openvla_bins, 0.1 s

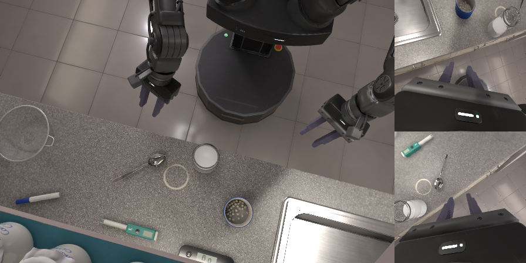R -137 -71 854, -30 47 83, -79 -61 7, 37. L 320 14 832, -34 39 86, -69 -72 5, 37. Camera 968, 0 -22 -98

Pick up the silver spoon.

120 147 129 122 129 139 85 137 136 131 120 123 144 85
